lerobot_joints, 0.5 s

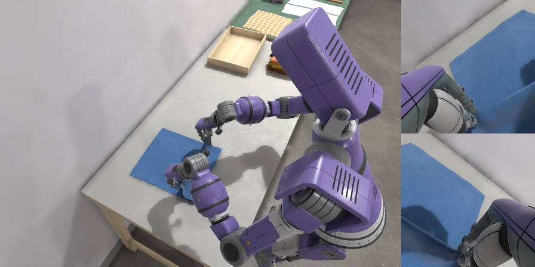R joints 48 29 -42 108 19 -87 45, 489 -116 81, -10 0 -100, 99 -1 -10, 0, tips 16 37 125, 22 52 126, 5 50 126, -12 47 122. L joints 42 22 -30 108 15 -88 34, 490 128 81, -10 0 -99, -99 1 10, 0, tips 17 -45 122, 23 -58 127, 3 -53 124, -12 -48 122. Torso joints 483. Base. Camera 167 597 1091, 27 -56 -78, -90 -43 0
{"right_j1.pos": 48.0, "right_j2.pos": 28.6, "right_j3.pos": -41.6, "right_j4.pos": 107.8, "right_j5.pos": 19.2, "right_j6.pos": -86.5, "right_j7.pos": 45.1, "right_grip.pos": 0, "right_thumb_x.pos": 15.5, "right_thumb_y.pos": 36.7, "right_thumb_z.pos": 125.3, "right_index_x.pos": 22.1, "right_index_y.pos": 51.8, "right_index_z.pos": 126.1, "right_middle_x.pos": 5.3, "right_middle_y.pos": 50.2, "right_middle_z.pos": 125.7, "right_ring_x.pos": -12.4, "right_ring_y.pos": 47.4, "right_ring_z.pos": 122.0, "left_j1.pos": 41.5, "left_j2.pos": 22.4, "left_j3.pos": -30.3, "left_j4.pos": 107.8, "left_j5.pos": 14.6, "left_j6.pos": -88.5, "left_j7.pos": 33.8, "left_grip.pos": 0, "left_thumb_x.pos": 17.0, "left_thumb_y.pos": -44.9, "left_thumb_z.pos": 122.1, "left_index_x.pos": 22.7, "left_index_y.pos": -58.4, "left_index_z.pos": 126.7, "left_middle_x.pos": 2.8, "left_middle_y.pos": -52.9, "left_middle_z.pos": 124.3, "left_ring_x.pos": -12.5, "left_ring_y.pos": -48.4, "left_ring_z.pos": 121.6, "t1.pos": 483.4, "forward.pos": 0.0, "left.pos": 0.0, "turn_left.pos": 0.0}

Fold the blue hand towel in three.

{"right_j1.pos": 51.5, "right_j2.pos": 24.7, "right_j3.pos": -42.1, "right_j4.pos": 94.5, "right_j5.pos": 21.8, "right_j6.pos": -82.0, "right_j7.pos": 40.7, "right_grip.pos": 0, "right_thumb_x.pos": 21.5, "right_thumb_y.pos": 83.9, "right_thumb_z.pos": 96.6, "right_index_x.pos": 17.9, "right_index_y.pos": 22.1, "right_index_z.pos": 110.5, "right_middle_x.pos": 5.3, "right_middle_y.pos": 35.8, "right_middle_z.pos": 117.0, "right_ring_x.pos": -12.4, "right_ring_y.pos": 48.2, "right_ring_z.pos": 122.0, "left_j1.pos": 45.9, "left_j2.pos": 19.3, "left_j3.pos": -31.0, "left_j4.pos": 94.5, "left_j5.pos": 16.4, "left_j6.pos": -84.4, "left_j7.pos": 30.5, "left_grip.pos": 0, "left_thumb_x.pos": 21.8, "left_thumb_y.pos": -80.4, "left_thumb_z.pos": 98.8, "left_index_x.pos": 18.5, "left_index_y.pos": -28.3, "left_index_z.pos": 111.6, "left_middle_x.pos": 4.7, "left_middle_y.pos": -41.5, "left_middle_z.pos": 118.1, "left_ring_x.pos": -12.5, "left_ring_y.pos": -48.3, "left_ring_z.pos": 121.6, "t1.pos": 483.4, "forward.pos": 0.0, "left.pos": -0.1, "turn_left.pos": 0.0}
